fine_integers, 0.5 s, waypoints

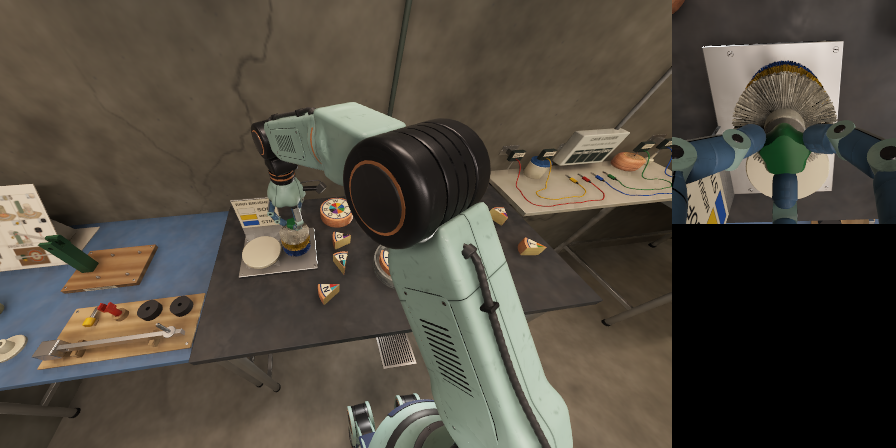R 512 258 158, 0 0 -100, -84 54 0, 29, tips 0 -23 146, 20 12 146, -19 12 146. Base. Camera 51 198 628, 67 -10 -73, -15 -99 0
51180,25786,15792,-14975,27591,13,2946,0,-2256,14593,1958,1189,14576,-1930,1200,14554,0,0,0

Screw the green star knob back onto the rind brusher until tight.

51171,25796,15888,1839,31337,-22,1446,0,-19,13442,-657,-435,12856,586,-387,12932,-7,-13,0
